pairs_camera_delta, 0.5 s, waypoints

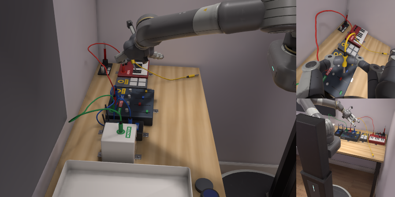R -67 -163 1258, -26 20 94, 90 -31 31, 5, tips 0 -17 156, 30 126 156, 0 11 159, -30 120 161. Base. Camera 1564, 4 -84 -54

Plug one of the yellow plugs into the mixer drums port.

position x=-70 y=-13 z=+71 rotation rx=+9.4 ry=-8.5 rz=+1.8 grip=-5 thumb thumb_x=+0 thumb_y=+20 thumb_z=-13 index index_x=+0 index_y=+0 index_z=+0 middle middle_x=+0 middle_y=-32 middle_z=-24 ring ring_x=+0 ring_y=+0 ring_z=+0 | base forward=+0 left=+0 turn_left=+0.0
